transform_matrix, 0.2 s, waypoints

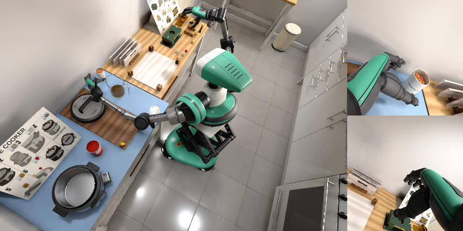R 519 -147 1226, 47 18 -86, 81 31 50, 77, tips 15 1 124, 21 92 126, 4 93 125, -13 93 121, -27 93 108. L 738 469 889, 51 -75 -42, -82 -57 1, 95, tips 15 8 124, 21 -102 125, 4 -101 125, -13 -102 122, -28 -100 105. Base. Camera -160 721 1986, 26 -39 -88, -66 -74 13
right matrix: -0.352 0.808 0.472 0.519 0.936 0.306 0.175 -0.147 -0.003 0.504 -0.864 1.226; gripper: 0.077; thumb: 0.015 0.001 0.124; index: 0.021 0.092 0.126; middle: 0.004 0.093 0.125; ring: -0.013 0.093 0.121; little: -0.027 0.093 0.108
left matrix: 0.249 -0.821 0.513 0.738 -0.340 -0.571 -0.747 0.469 0.907 0.012 -0.422 0.889; gripper: 0.095; thumb: 0.015 0.008 0.124; index: 0.021 -0.102 0.125; middle: 0.004 -0.101 0.125; ring: -0.013 -0.102 0.122; little: -0.028 -0.100 0.105
base: 0.000 0.000 0.000

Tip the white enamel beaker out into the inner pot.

right matrix: -0.353 0.808 0.472 0.519 0.936 0.306 0.176 -0.147 -0.002 0.504 -0.864 1.226; gripper: 0.076; index: 0.021 0.092 0.125; ring: -0.013 0.092 0.122; little: -0.028 0.094 0.108
left matrix: 0.220 -0.843 0.491 0.746 -0.347 -0.538 -0.768 0.458 0.912 -0.001 -0.410 0.879; index: 0.021 -0.101 0.125; middle: 0.004 -0.102 0.125; little: -0.028 -0.101 0.104
